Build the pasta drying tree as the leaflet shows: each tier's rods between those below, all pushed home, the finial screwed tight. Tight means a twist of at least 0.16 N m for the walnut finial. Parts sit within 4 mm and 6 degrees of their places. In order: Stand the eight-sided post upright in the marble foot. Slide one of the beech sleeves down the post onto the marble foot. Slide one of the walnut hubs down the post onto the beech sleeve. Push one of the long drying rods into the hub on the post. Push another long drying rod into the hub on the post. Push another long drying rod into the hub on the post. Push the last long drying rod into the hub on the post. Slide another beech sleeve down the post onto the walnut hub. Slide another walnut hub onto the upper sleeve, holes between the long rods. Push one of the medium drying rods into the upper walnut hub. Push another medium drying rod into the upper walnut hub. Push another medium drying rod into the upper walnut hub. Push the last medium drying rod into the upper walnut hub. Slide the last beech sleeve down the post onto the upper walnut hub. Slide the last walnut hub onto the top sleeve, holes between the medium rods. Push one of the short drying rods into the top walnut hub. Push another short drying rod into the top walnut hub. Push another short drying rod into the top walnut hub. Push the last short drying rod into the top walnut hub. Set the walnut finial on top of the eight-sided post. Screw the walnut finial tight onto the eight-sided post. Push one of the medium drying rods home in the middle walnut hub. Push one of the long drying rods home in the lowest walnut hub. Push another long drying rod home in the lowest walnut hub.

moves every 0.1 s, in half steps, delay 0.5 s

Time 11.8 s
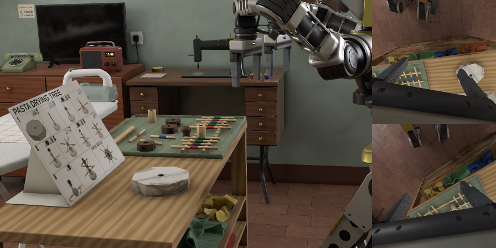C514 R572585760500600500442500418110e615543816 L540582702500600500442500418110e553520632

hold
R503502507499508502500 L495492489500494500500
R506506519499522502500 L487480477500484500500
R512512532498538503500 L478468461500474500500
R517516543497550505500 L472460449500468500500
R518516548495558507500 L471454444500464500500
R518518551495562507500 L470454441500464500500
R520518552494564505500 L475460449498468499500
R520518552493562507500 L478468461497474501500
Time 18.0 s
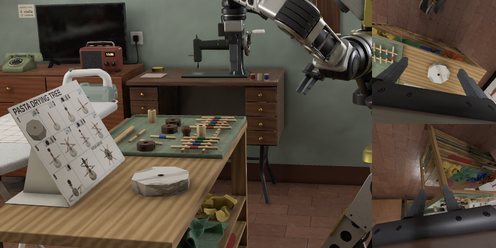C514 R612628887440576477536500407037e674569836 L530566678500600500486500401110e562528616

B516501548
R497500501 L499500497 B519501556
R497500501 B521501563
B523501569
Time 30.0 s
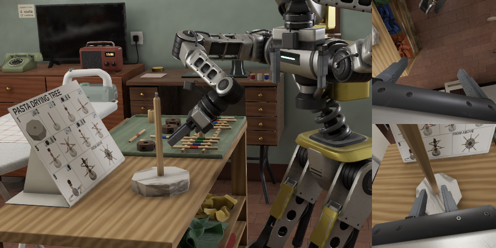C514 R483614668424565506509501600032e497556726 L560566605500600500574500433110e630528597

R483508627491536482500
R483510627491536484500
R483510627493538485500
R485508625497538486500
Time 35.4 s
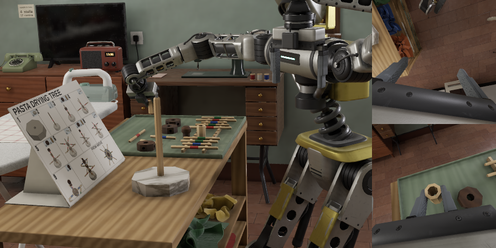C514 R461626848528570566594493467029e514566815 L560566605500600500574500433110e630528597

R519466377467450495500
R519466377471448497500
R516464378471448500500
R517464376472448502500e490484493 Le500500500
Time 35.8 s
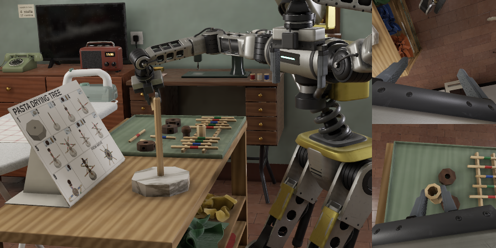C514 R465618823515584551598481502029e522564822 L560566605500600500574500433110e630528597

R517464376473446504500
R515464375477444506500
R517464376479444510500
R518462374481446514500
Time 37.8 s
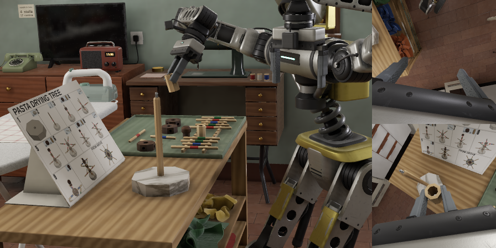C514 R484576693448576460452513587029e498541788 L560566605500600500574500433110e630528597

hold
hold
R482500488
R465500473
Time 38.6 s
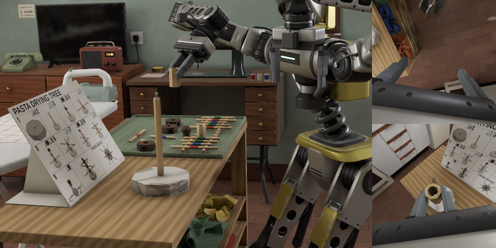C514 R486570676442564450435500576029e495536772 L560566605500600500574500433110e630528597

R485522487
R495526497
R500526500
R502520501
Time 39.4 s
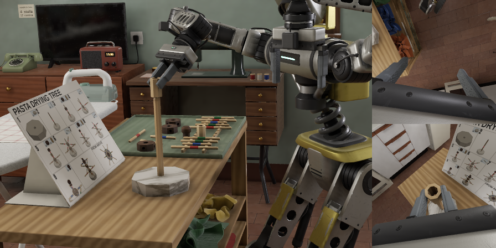C514 R474575666442564450435500576029e493540764 L560566605500600500574500433110e630528597

R500526500
R500552500
R500572500
R500580500e491536496
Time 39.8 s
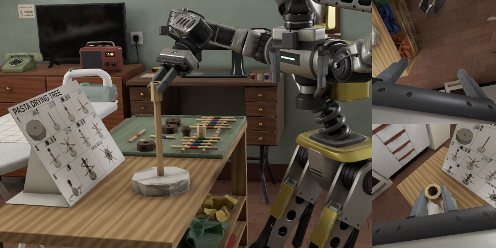C514 R474577666442564450435500576029e493541764 L560566605500600500574500433110e630528597

R500584500e491540496
R501584498e491544492
R501582498e493542493
R500582500e495542494
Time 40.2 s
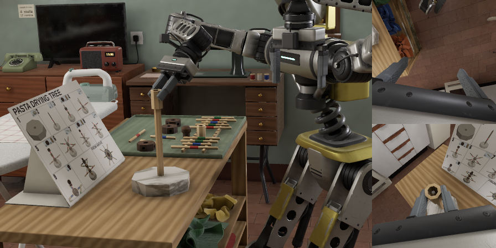C514 R474584666442564450435500576029e492544764 L560566605500600500574500433110e630528597

R500584500
R500582500
R500580500
R500574500e501544491
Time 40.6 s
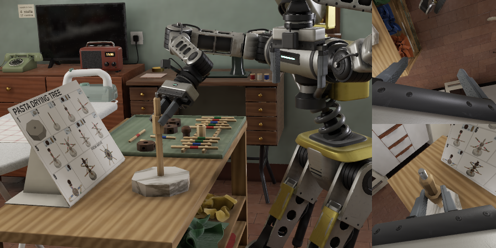C514 R474602666442564450435500576029e490553763 L560566605500600500574500433110e630528597

R500558500e501528496
R500538500
R500518500
hold
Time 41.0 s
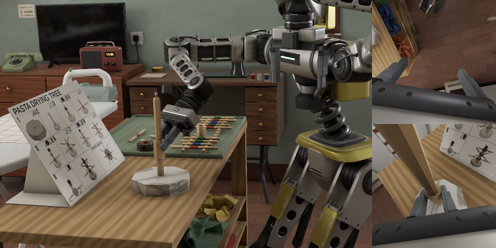C514 R474620666442564450435500576029e489563761 L560566605500600500574500433110e630528597

hold
R500500500500500500515
hold
hold
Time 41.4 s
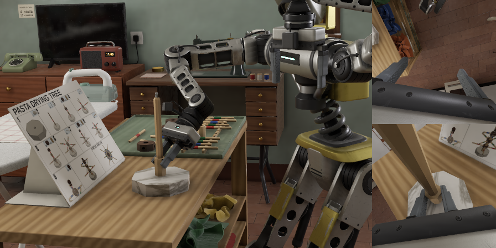C514 R474631666442564450435500576029e489571759 L560566605500600500574500433110e630528597

hold
R502498501
R512486511
R521474519
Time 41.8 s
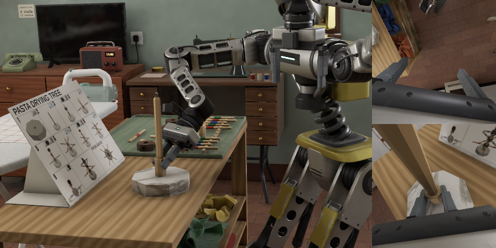C514 R474631666442564450435500576042e489571759 L560566605500600500574500433110e630528597

R527468524
R527470524
R517482514
hold
hold
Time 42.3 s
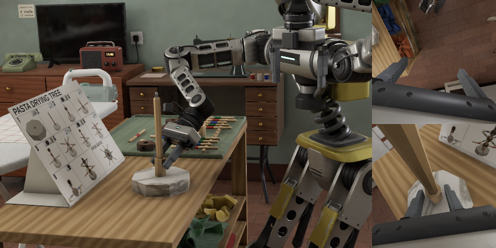C514 R475630666442564450435500576044e489571760 L560566605500600500574500433110e630528597

R500500500
hold
R498502511501506496500
R492504529502514489500
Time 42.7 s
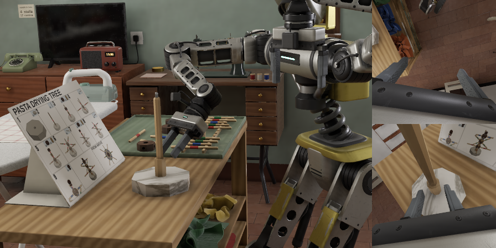C514 R480624671442564450435500576044e489568764 L560566605500600500574500433110e630528597

R488506553504526481500e502490526
R482506572504538476500e503484531
R480506583507546476500
R481508589509550477500
R479508590508552481500
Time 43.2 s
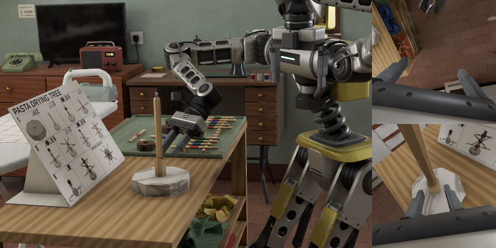C514 R480624672442565451436500577044e489568764 L560566605500600500574500433110e630528597

R478508592509554484500
R479506590509556487500e505494525
R479504590510556492500
R479504590511554498533
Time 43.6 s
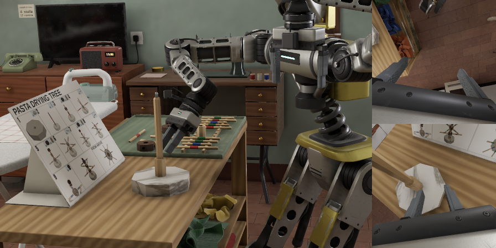C514 R476626686443576469458506591044e490566770 L560566605500600500574500433110e630528597

R479504590510554500500
R479502590511556502500
R479502590512554508500
R481502589514552512500e504498515
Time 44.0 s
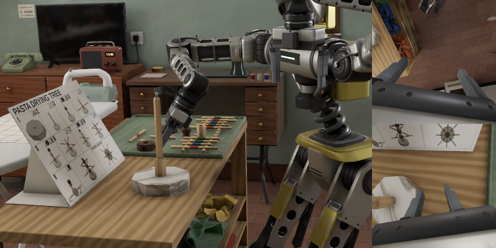C514 R472627705446584496497504600044e491566777 L560566605500600500574500433110e630528597

R482500590514552515500
R481498589514552519500
R482500587514548522500e503494509
R484500574514540522500e501488503
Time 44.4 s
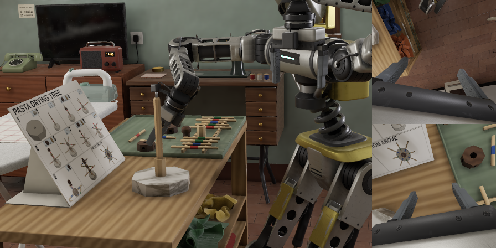C514 R468628725450583523537497593077e492566782 L560566605500600500574500433110e630528597

R487496554512530518500
R493498534508518510500
hold
hold
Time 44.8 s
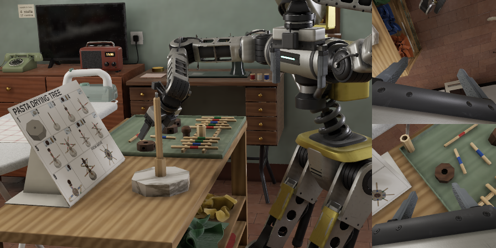C514 R464628744456575549570495571077e494567786 L560566605500600500574500433110e630528597

hold
hold
R494524508
R490546515
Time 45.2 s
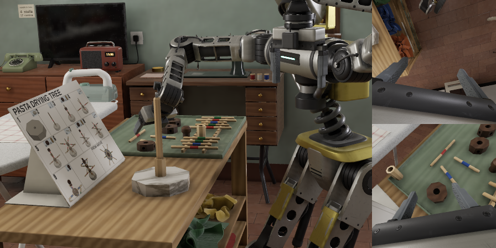C514 R461627756460565565585500553077e494566787 L560566605500600500574500433110e630528597

R488558518
R490556515499500502500
R493546510
R497534505
R499518502500500500500
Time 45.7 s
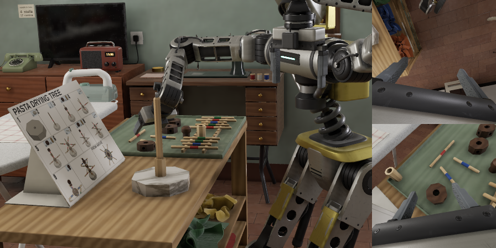C514 R460629757460565565585500552077e494567787 L560566605500600500574500433110e630528597

hold
hold
R500500500500500500460
R500500500500500500460
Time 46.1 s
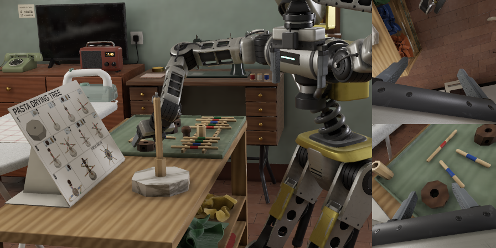C514 R458641760460564565585500552077e494572787 L560566605500600500574500433110e630528597

R500500500500500500460
R500498500500500500490
R500498500500500500490
R500500500500500500490
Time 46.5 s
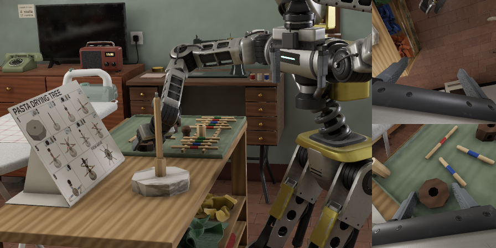C514 R458643761460564565585500552077e494573786 L560566605500600500574500433110e630528597

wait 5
R501472498
R501446496499498497500
R503438485496490488500e503460517
R507444476495480479500
R509452462492470473500
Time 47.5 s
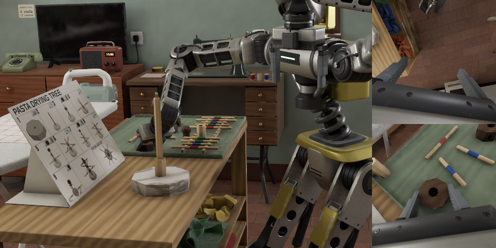C514 R458643761460564565585500552057e494573786 L560566605500600500574500433110e630528597

R510462454489464466500
R512464447488458465500
R513464446487454467500
R513462446486452471500
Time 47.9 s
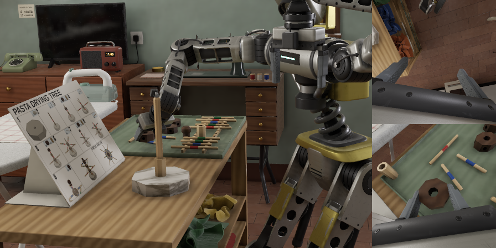C514 R459631758461569561581495559057e495566789 L560566605500600500574500433110e630528597

R511462445485450473500
R514462444485448475500
R513462446483448479500
R513460446482448483500
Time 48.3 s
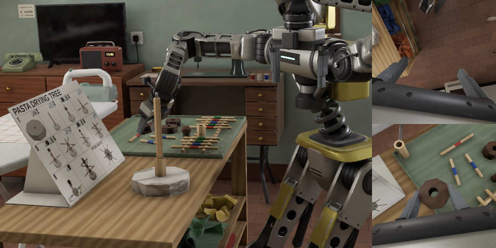C514 R461623747464583543557483581057e496561792 L560566605500600500574500433110e630528597

R513460446483446486500e505484506
R514460444484446489500e506484509
R512458443481446492500e504492505
R513458446479446495500e506496509
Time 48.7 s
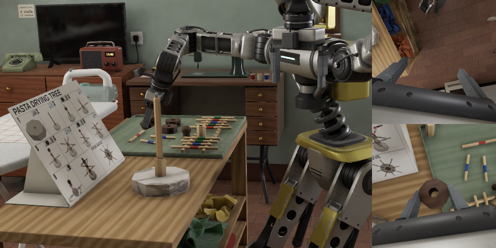C514 R464616736468592523524485596057e497558794 L560566605500600500574500433110e630528597

R513458446479444498500
R513458446479444503500
R514458444478446504500
R514456444477448509500
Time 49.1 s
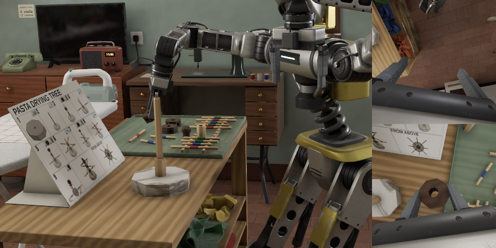C514 R467606723473596495479499598057e499555796 L560566605500600500574500433110e630528597

R514454444477448513500
R513454446475448515500
R513456446474450516500
R513456446474452521500
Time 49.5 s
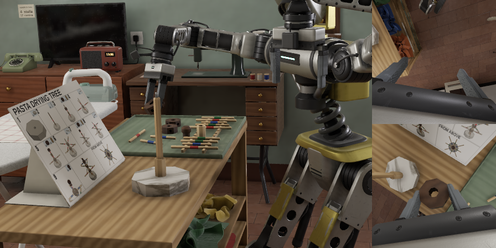C514 R470597711480593471442513580057e499555797 L560566605500600500574500433110e630528597

R513454446473454525500
R513454449473458525500e496504492
R513456453473462525500e498502496
R512466462478470521500e496508495
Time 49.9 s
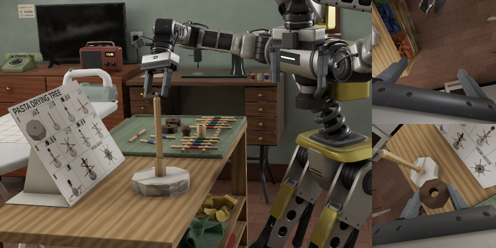C514 R472588701485586451418517554057e499555796 L560566605500600500574500433110e630528597

R506476473484480516500
R502488487492490509500
hold
R500500500
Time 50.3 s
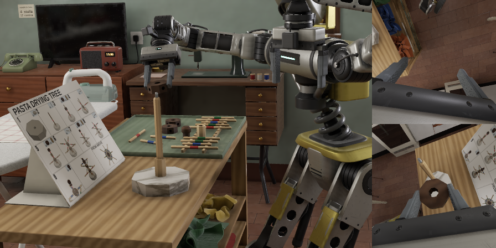C514 R475579689491572431403508521057e498557795 L560566605500600500574500433110e630528597

hold
R501500496
R499498477503500499500
R496498453
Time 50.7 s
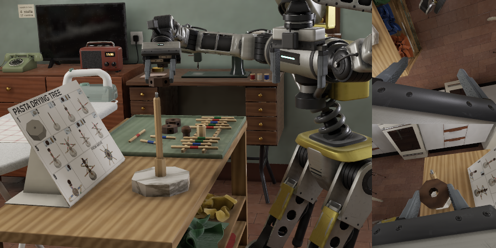C514 R477574685494564423400500508057e497558794 L560566605500600500574500433110e630528597

R495500436503500499500
R495500433504500501500
R495502441504500501500
R497506452503500499500
R498518472
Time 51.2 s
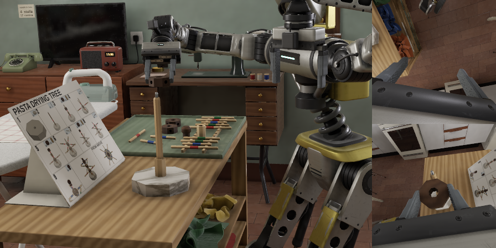C514 R476574683494564424400500508057e496558792 L560566605500600500574500433110e630528597

R500528490
R500530500
R500524500
R500514500
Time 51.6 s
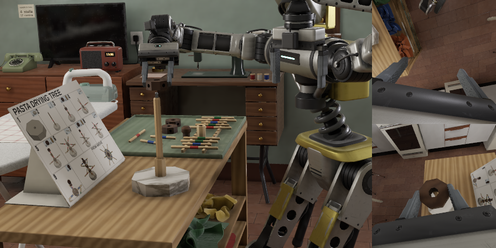C514 R475574669494567426400500508057e492556779 L560566605500600500574500433110e630528597

hold
hold
hold
R500522500
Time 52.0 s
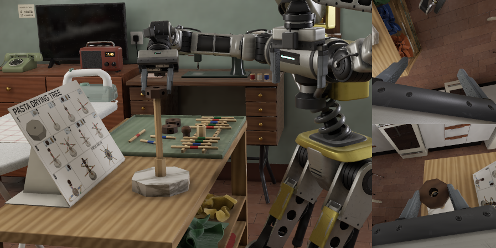C514 R475579666494567426400500508057e491558776 L560566605500600500574500433110e630528597

R500548500e501512506
R500566500e499524504
R500570500e499532504
R500576500e501530503
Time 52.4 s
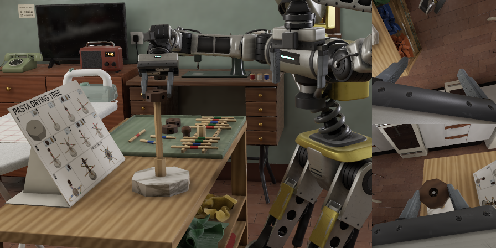C514 R475581666494567426400500508057e491559776 L560566605500600500574500433110e630528597

R500582500
R500576500
R502576501
R500574500
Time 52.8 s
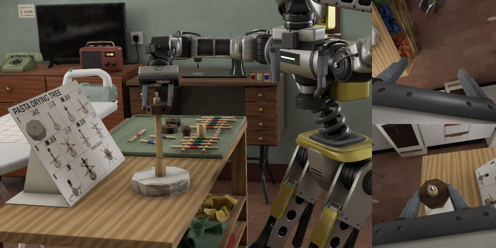C514 R475591666494567426400500508057e491562777 L560566605500600500574500433110e630528597

R500568500
R500552500
R502534501
R500516500
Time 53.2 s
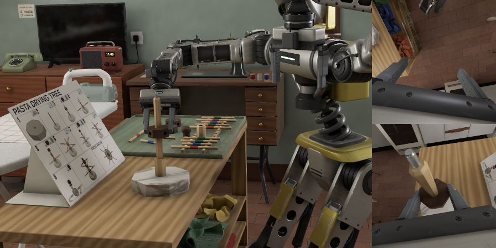C514 R475608666494567426400500508057e491569777 L560566605500600500574500433110e630528597

hold
hold
hold
hold
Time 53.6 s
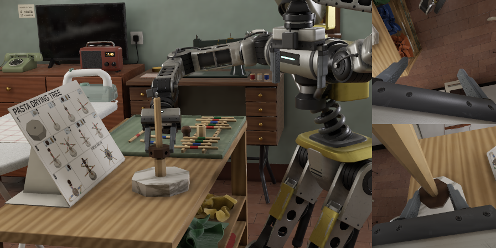C514 R475621666494567426400500508057e492575777 L560566605500600500574500433110e630528597

R500500500500500500515
hold
hold
hold
R501498503
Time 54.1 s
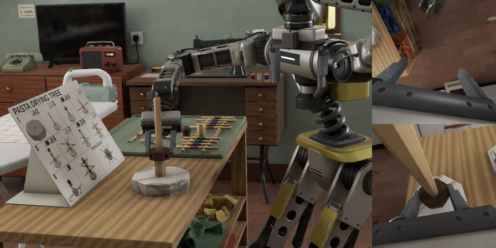C514 R475623666494567426400500508057e492576776 L560566605500600500574500433110e630528597

R501486516
R502474528
R502468536
R503468534
R503480521
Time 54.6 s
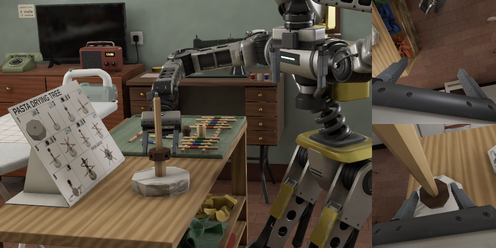C514 R475622666494567426400500508072e492576776 L560566605500600500574500433110e630528597

R500492507
hold
hold
R494504527506500499500
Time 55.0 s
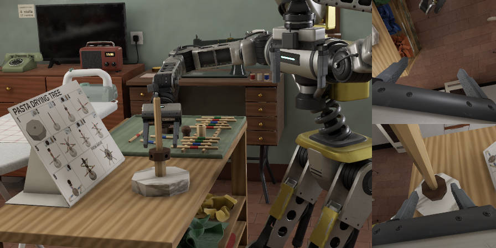C514 R476617672494567426400500508072e493574782 L560566605500600500574500433110e630528597

R485508558512502496500
R476512588518504495500e519482550
R473516607522504496500e525480556
R469518619523504494500e530480559
R468518624525504493500e532486556
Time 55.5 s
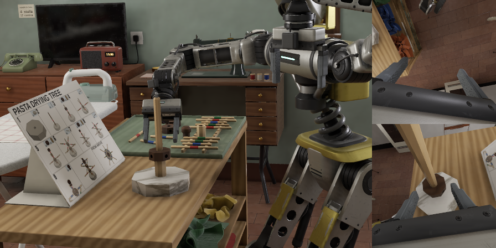C514 R476615673494567426400500508072e494573785 L560566605500600500574500433110e630528597

R467516626526506494500
R466516624527506496500
R467516623525504495500
R468516624526504494460
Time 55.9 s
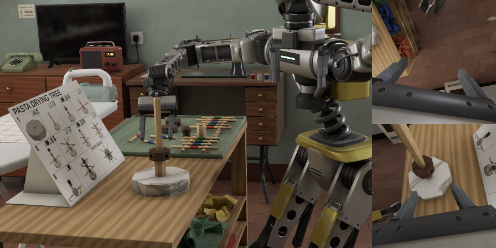C514 R471618690494576435401502510072e498570794 L560566605500600500574500433110e630528597

R467516626526506494460
R467516626527506496474
R467516626527506496500
R468514624527506496500
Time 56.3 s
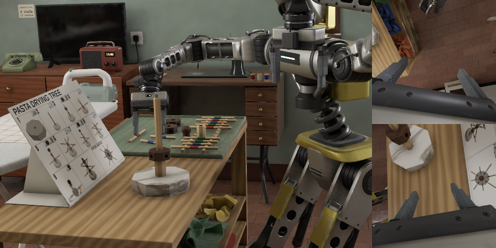C514 R464621717495586450401503515072e505567806 L560566605500600500574500433110e630528597

R468514624527506496500
R468514624527506496500e509492508
R469514619526506498500
R469512612523506499500
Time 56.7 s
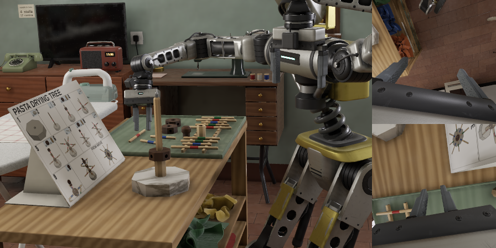C514 R457624744497594467402504519029e510567812 L560566605500600500574500433110e630528597

R478510589518504498500
R484506562514502500500
R490502532509502501500
R498500511
